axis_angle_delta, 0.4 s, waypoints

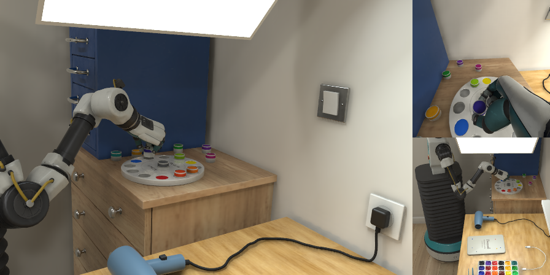R 510 -277 68, 37 45 -81, 77 -63 1, 15, tips 15 26 124, 15 67 125, 7 45 63, -10 42 56, -22 42 51. Base. Camera -275 -1099 377, 77 60 -23, 63 -78 5

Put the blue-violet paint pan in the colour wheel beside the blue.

position: -5.1 2.5 -1.9; rotation: 0.04 0.02 1.00 8.2; gripper: 0.0; thumb: 0.1 1.4 -0.3; index: 0.2 -1.5 -0.4; middle: 0.0 0.0 0.1; ring: 0.1 -0.1 0.1; little: 0.0 0.0 0.0
base: 0.0 0.0 0.0
